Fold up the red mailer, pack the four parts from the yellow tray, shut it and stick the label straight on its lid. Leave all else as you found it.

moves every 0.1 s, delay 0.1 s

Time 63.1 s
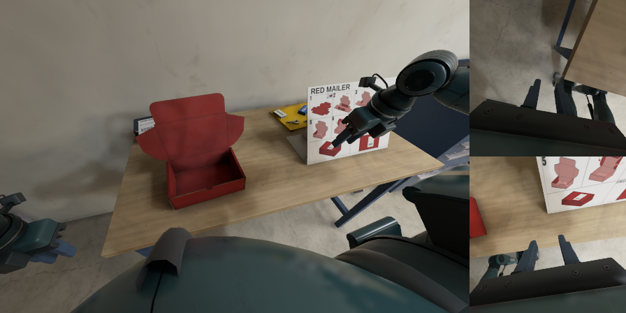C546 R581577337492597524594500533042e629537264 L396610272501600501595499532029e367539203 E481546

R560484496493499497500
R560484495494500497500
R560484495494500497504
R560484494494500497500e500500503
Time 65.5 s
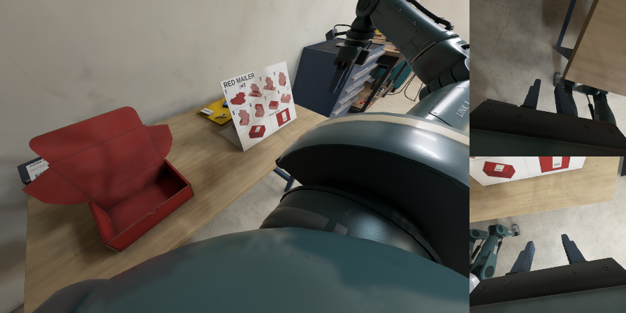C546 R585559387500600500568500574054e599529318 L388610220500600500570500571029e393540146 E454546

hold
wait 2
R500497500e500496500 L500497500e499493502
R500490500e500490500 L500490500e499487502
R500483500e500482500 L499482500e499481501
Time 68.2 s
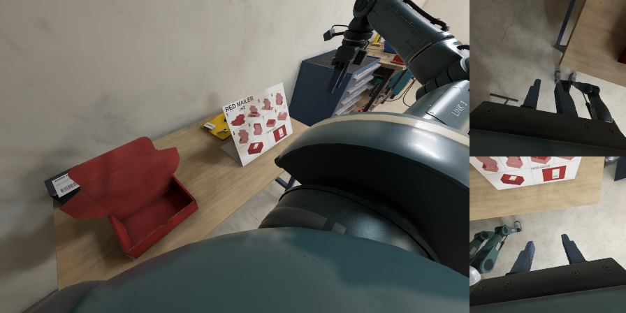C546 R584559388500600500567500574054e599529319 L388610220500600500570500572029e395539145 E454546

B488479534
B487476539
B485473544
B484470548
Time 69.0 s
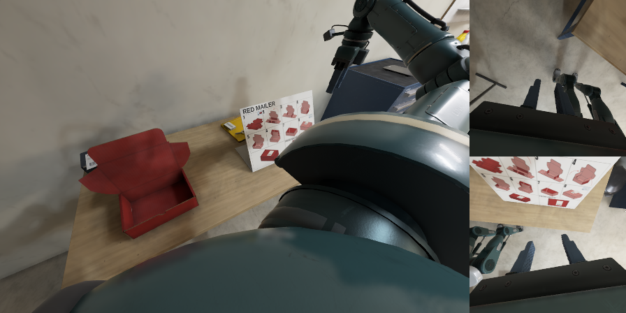C546 R584559388500600500567500574054e599529321 L388610220500600500570500572029e397539144 E454546

B479460563
B479459564
B479459565
B479459564
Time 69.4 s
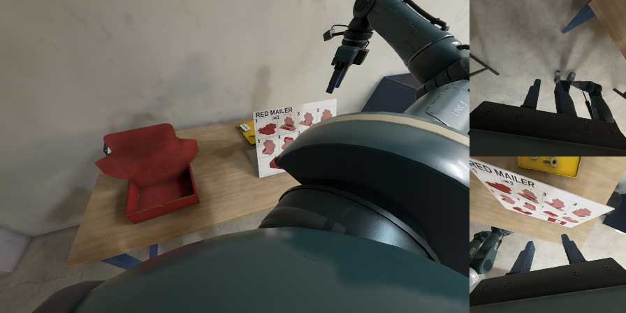C546 R584559388500600500567500574054e599529318 L388610220500600501570500572029e393539146 E454546

B479460564
B479460563
B480461562
B480463559
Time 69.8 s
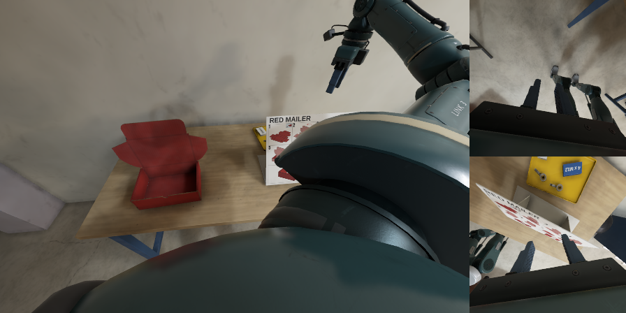C546 R584559388500600500567500574054e599529318 L388610220500600501570500572029e393539146 E454546

B481465556
B482467553
B484469550
B485471545
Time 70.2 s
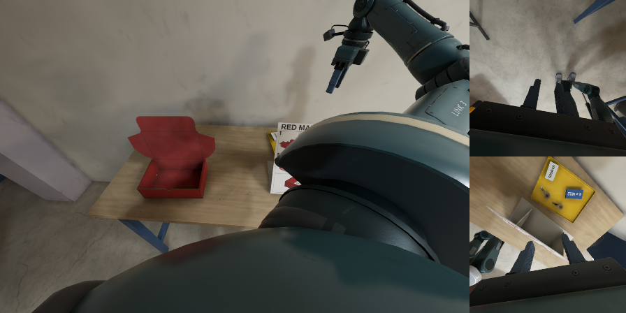C546 R584559388500600500567500574054e599529321 L388610220500600501570500572029e396539145 E454546

B486474541
B487478535
B489482530
B491485525
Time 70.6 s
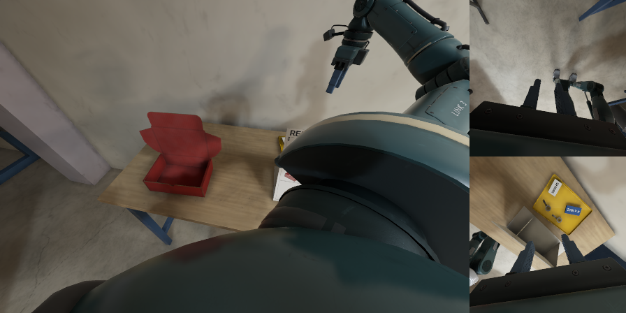C546 R584559388500600500567500574054e599529318 L388610220500600501570500572029e393539146 E454546

B494488519
B496492513
B498496507
hold
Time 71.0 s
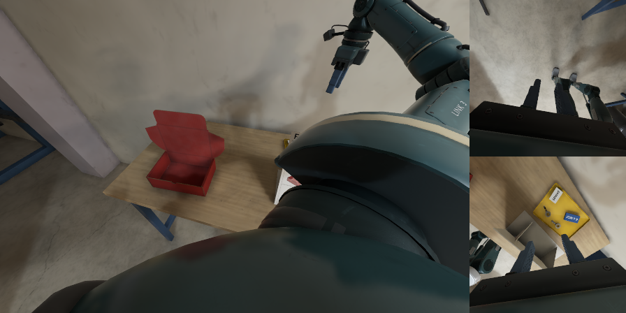C546 R584559388500600500567500574054e599529318 L388610220500600500570500572029e393539146 E454546

hold
hold
hold
R501514500
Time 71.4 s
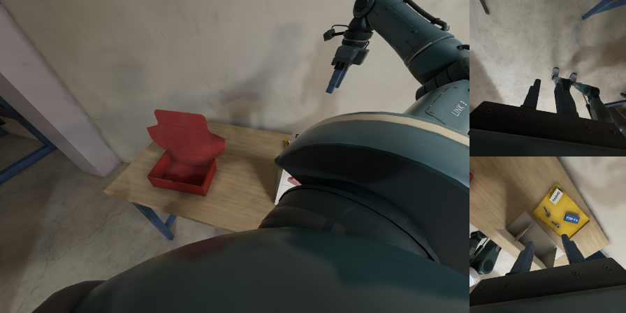C546 R584559388500600500567500574054e599529318 L388610220500600500570500572029e393539146 E454546

R501530500
R501544500
R502552500
R502557500500500499500
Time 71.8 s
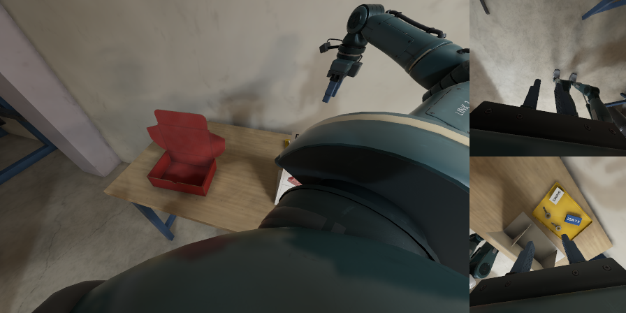C546 R585571388499600500567500574054e601529315 L388610220500600500570500572029e393539146 E454546

R502558500
R501558500
R501558499
R501557500
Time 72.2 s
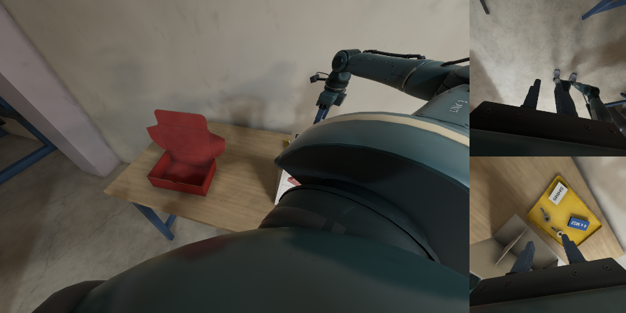C546 R585596387500600500567500574054e601530315 L388610220500600500570500572029e393539146 E454546

R501557500
R501558500
R501556500
R501545501501499499500
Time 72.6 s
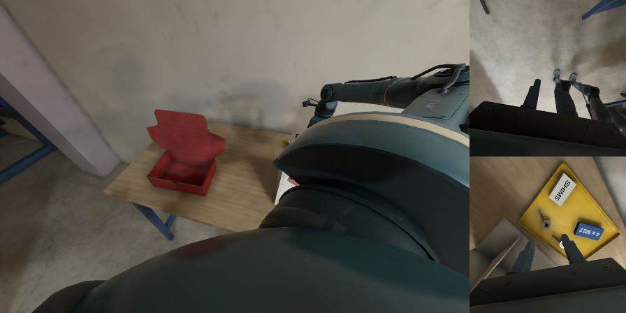C546 R585620387500600499567501574054e598533320 L388610220500600500570500572029e393539146 E454546

R500532500
R500516500
R500506500
hold
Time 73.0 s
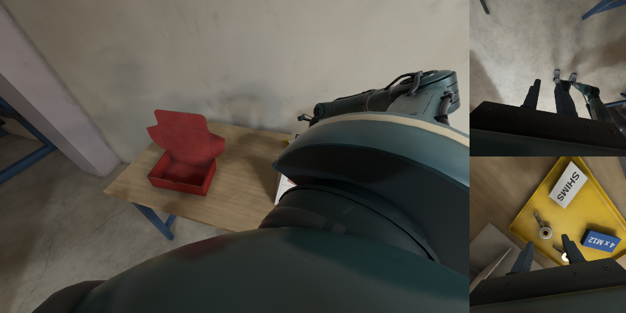C546 R586635387500600500567500574054e594537326 L388610220500600500570500572029e393539146 E454546

hold
R500499500
hold
R500499500
R500498499
hold
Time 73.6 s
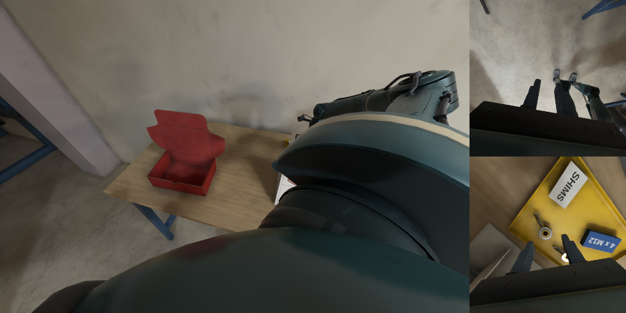C546 R586635387500600500567500574054e593537326 L388610220500600500570500572029e393539146 E454546

hold
hold
R498510499500499501500
R497521498500497501497
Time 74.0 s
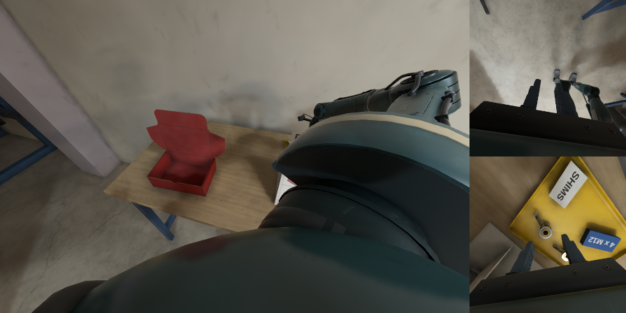C546 R586635387500600500567500574054e594536325 L388610220500600500570500572029e393539146 E454546

R497527498
R498527499500498500500
R499522500
R500515500
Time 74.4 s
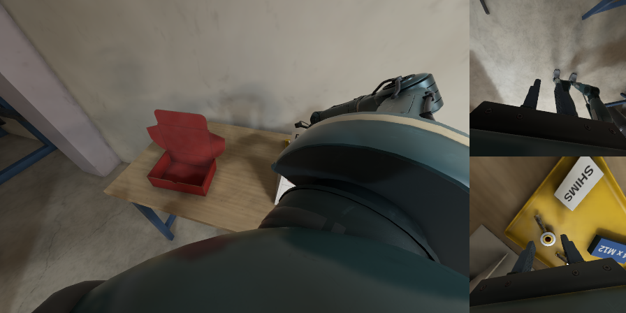C546 R585645386499600500564500576051e590540330 L388610220500600500570500572029e393539146 E454546

R501508500
hold
hold
R500500500500500500495
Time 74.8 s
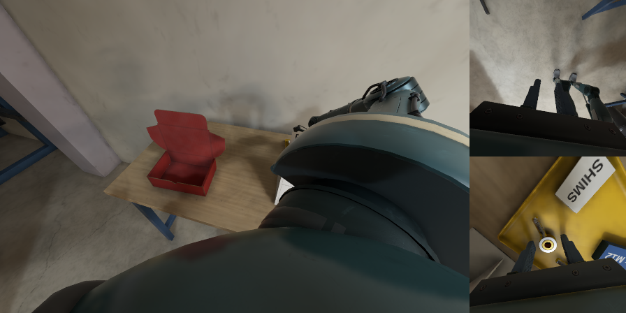C546 R585649386499600500564500577051e588542331 L388610220500600500570500572029e393539146 E454546

hold
R500500500500500500495
hold
R500500499500500500495
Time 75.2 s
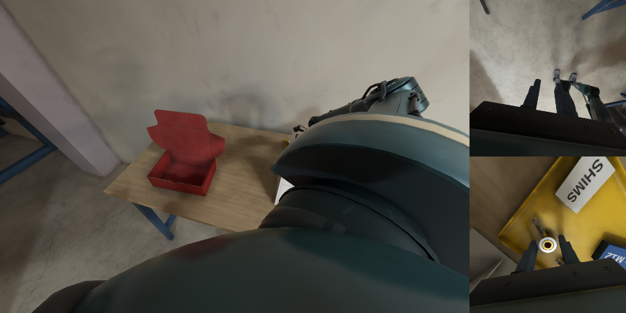C546 R585649386499600500564500577041e588542332 L388610220500600500570500572029e393539146 E454546

hold
R500500500500500500495
hold
R500500500500500500495
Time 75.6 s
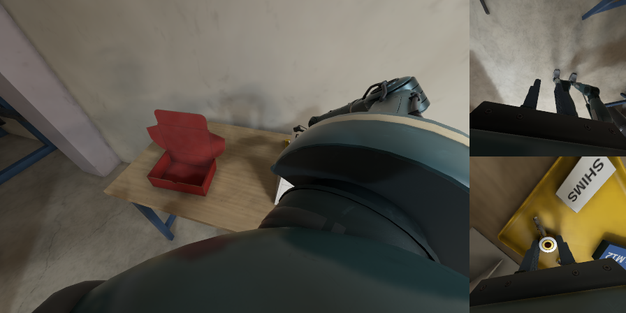C546 R585649386499600500564500577034e588542331 L388610220500600500570500572029e393539146 E454546

hold
R500499500500500500495
hold
hold
R500500500
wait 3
R500491500
R500480500
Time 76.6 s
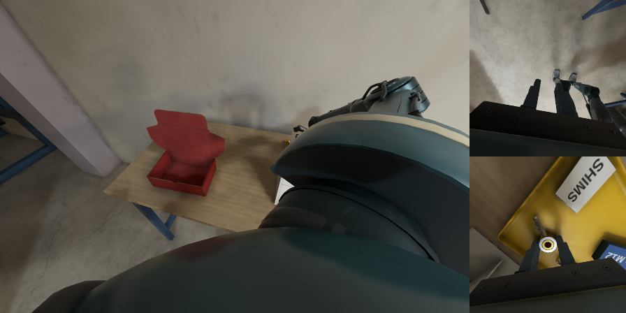C546 R585649386499600500564500577034e588542331 L388610220500600500570500572029e393539146 E454546

R500463500
R498449499500501500500e522485478
R491442499499503500500
R479443498499506500500
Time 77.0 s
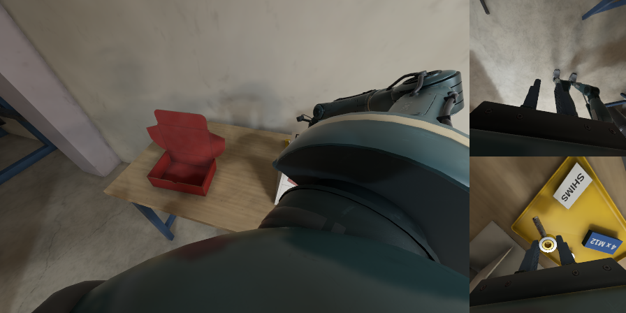C546 R584632386500600500565500576034e594536325 L388610220500600500570500572029e393539146 E454546

R464452498500509500500
R451463497500513500500
R443471494500515500500
R441475491499517501500
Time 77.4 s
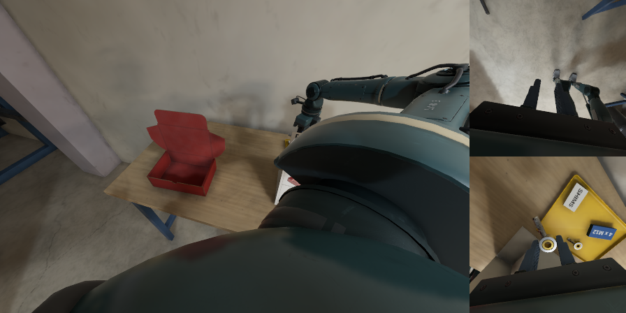C546 R568612385500600500576500565034e598533320 L388610220500600500570500572029e393539146 E454546

R441478487499518501500
R441481484500519501500
R441485479500520500500
R441489475500521500500
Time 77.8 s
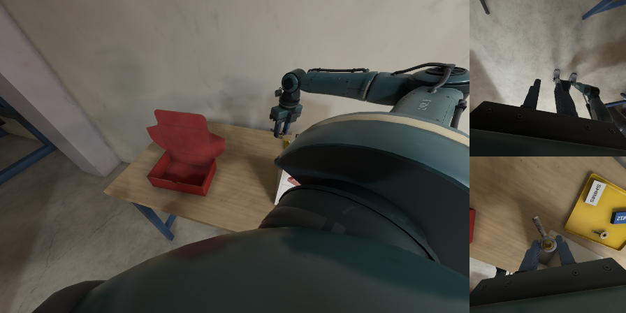C546 R540603377500600500592500540034e593535326 L388610220500600500570500572029e393539146 E454546

R442495472500522501500
R443499470500523501500
R444504470499523501500
R444508470499523501500
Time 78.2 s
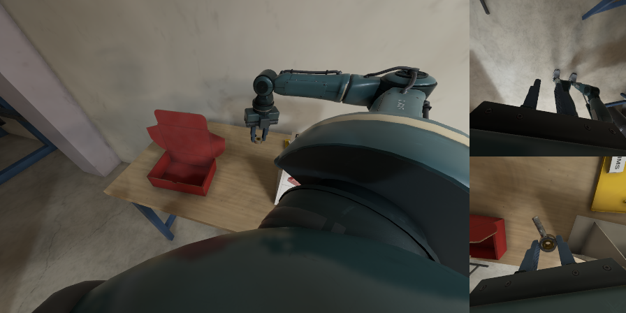C546 R519601366500600500599500513034e587538332 L388610220500600500570500572029e393539146 E454546

R443512471500522500500e463515526
R443515473500522500500e458514525
R442517478500522501500
R441520482500521501500
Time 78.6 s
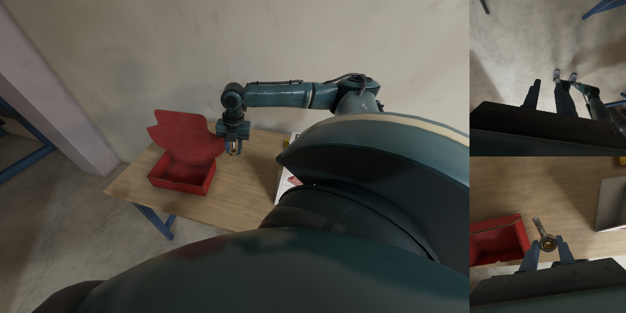C546 R495607354500600500598500481034e572545342 L388610220500600500570500572029e393539146 E454546

R441521486500520500500
R441521490500519500500
R440522495500518501500
R443522498500517501500e444515501
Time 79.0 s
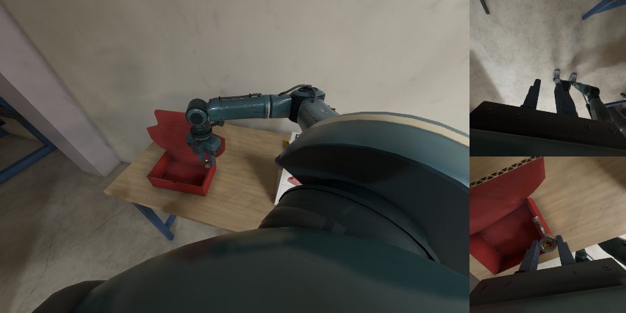C546 R466617349500600500587500451034e541556350 L388610220500600500570500572029e393539146 E454546

R460524499500512501500
R479524501500506500500
R494516501
R499505501500501501500
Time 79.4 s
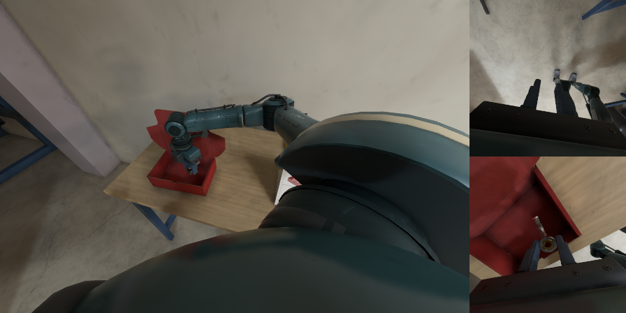C546 R455625348500600499581499442034e530559349 L388610220500600500570500572029e393539146 E454546

hold
hold
R501511500
R501523500
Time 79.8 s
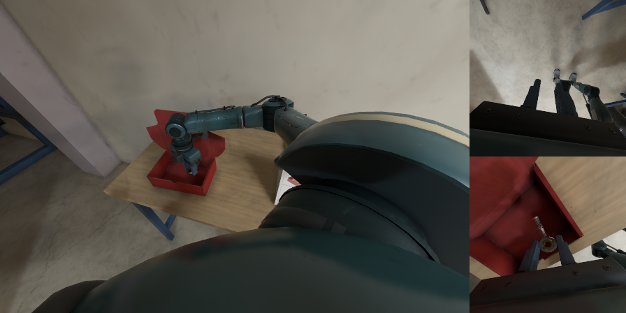C546 R455626348499600500581500441034e530560348 L388610220500600500570500572029e393539146 E454546

R501535499
R501540499
R501537499501500500500
R500529499e494508496
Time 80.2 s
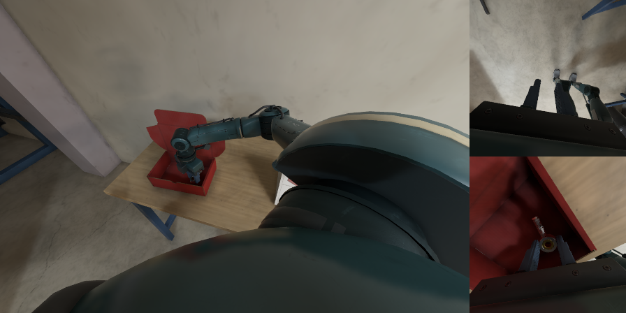C546 R455641348499600499581500441034e529566346 L388610220500600500570500572029e393539146 E454546

R500518500e495505497
R500511500500500500510e497504498
R500506500
hold
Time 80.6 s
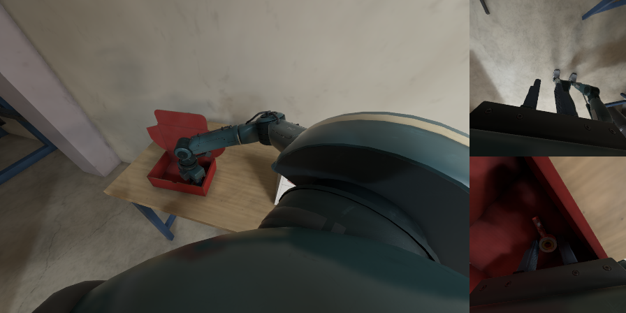C546 R455649348500600500581500442044e526569345 L388610220500600500570500572029e393539146 E454546

hold
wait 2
R500488500
R500474500
R500455500
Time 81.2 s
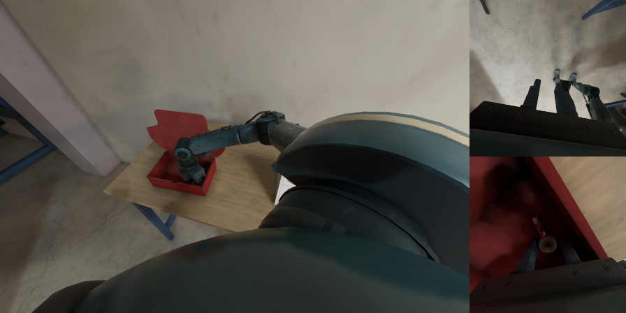C546 R455647348500600500581500441044e527569345 L388610220500600500570500572029e393539146 E454546

R503443500
R516442503500497500500
R533451505500493500500e535473508
R549464508500490499500
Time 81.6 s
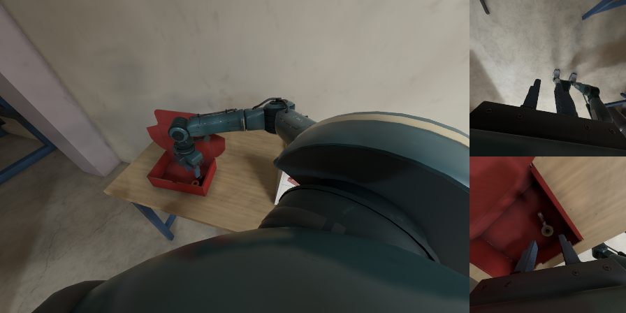C546 R458626348499600500582501443044e533560349 L388610220500600500570500572029e394539146 E454546

R560474511499488499500
R565479512499487500500
R565480513500487500503
R565482515500486499500
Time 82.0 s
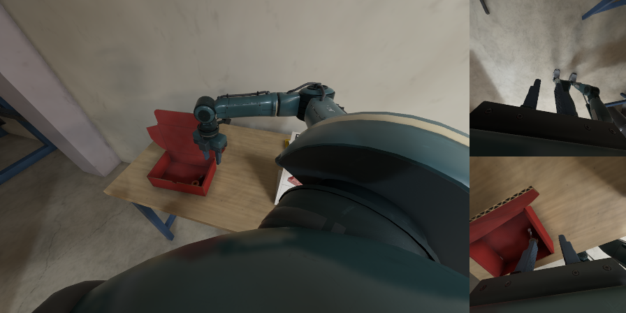C546 R481613352499600500590501457044e556551348 L388610220500600500570500572029e393539146 E454546

R565483518500484499500
R564484520500483499500
R564486522500483499500
R563489523499482499500
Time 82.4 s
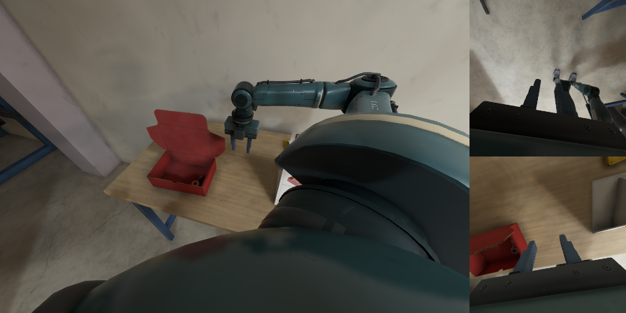C546 R508605360499600500597501478047e580542338 L388610220500600500570500572029e393539146 E454546

R563493525499481500503
R563497527500479500500
R563500526501478499500e520491477
R564505524500477499500e516496480
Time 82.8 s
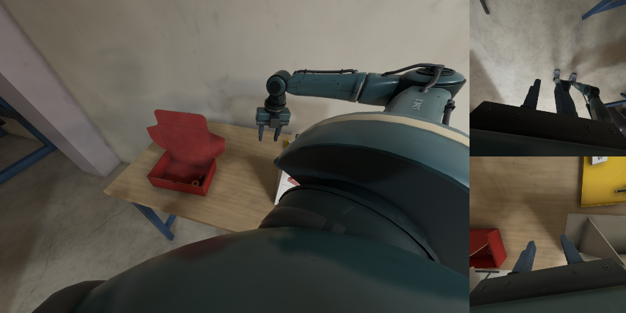C546 R535602371499600500600501505050e594534325 L388610220500600500570500572029e393539146 E454546

R563509523500477500500e511495485
R564513518500477499500e510494485
R565516513501477499503
R564519507501478500500
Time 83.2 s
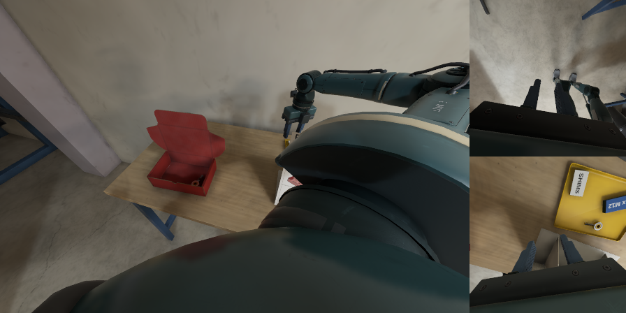C546 R562606380499600499593501537050e599532318 L388610220500600500570500572029e393539146 E454546

R565520502500479500500
R564521496500481499500
R563524492500482499500
R556533490500484499500
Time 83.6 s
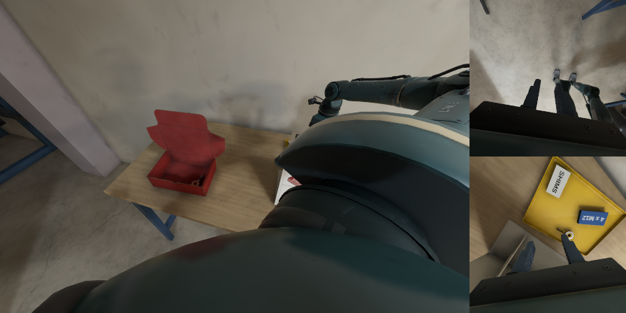C546 R589615382499600499578501563053e602531313 L388610220500600500570500572029e393539146 E454546

R546541492501487500500
R527540496501492500500
R511534498
R502520499
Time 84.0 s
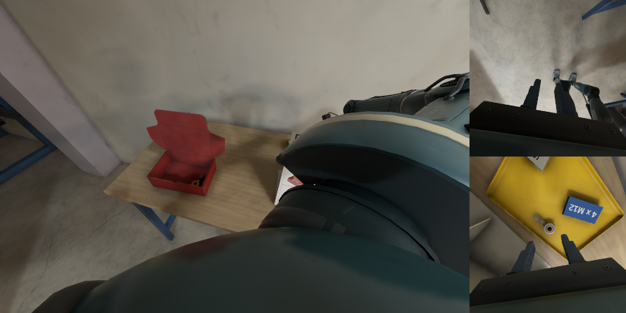C546 R608632378499600500565501576053e600536317 L388610220500600500570500572029e393539146 E454546

hold
R500500500
hold
R499502500500500500497
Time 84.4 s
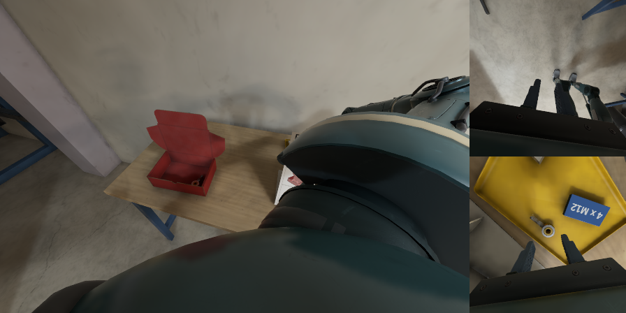C546 R609635378499600500565500576053e600536318 L388610220500600500570500572029e393539146 E454546

R499510502
R499519503500499499500
R498525504
R499526503
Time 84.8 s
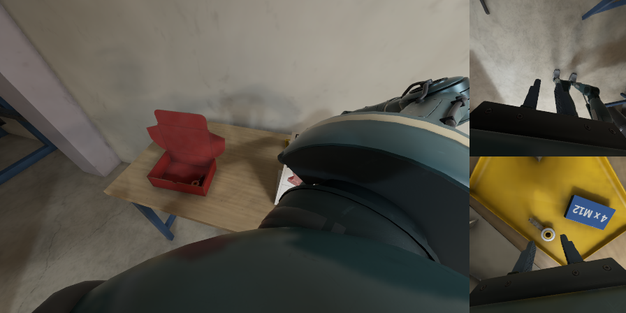C546 R609641379500600500564500577050e598538321 L388610220500600500570500572029e393539146 E454546

R499521502
R500515501500500500497
hold
R500502500
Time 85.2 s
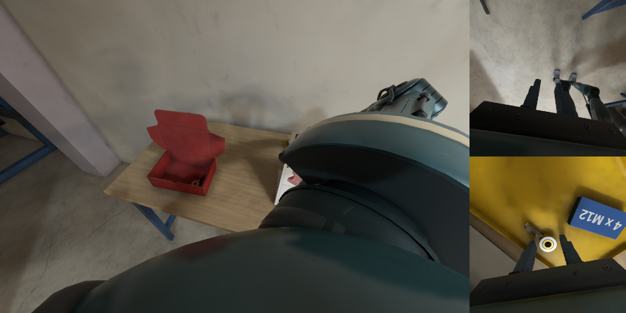C546 R608649380500600500564500576047e592542328 L388610220500600500570500572029e393539146 E454546

hold
R500500500500500500495
hold
R500500500500500500495
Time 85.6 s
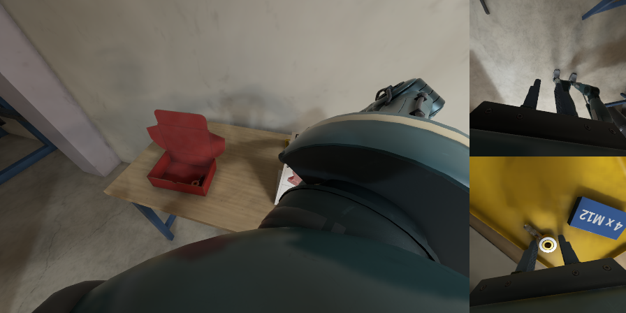C546 R608649380500600500565500576042e591542328 L388610220500600500570500572029e393539146 E454546

hold
R500500500500500500495
hold
R500500500500500500495
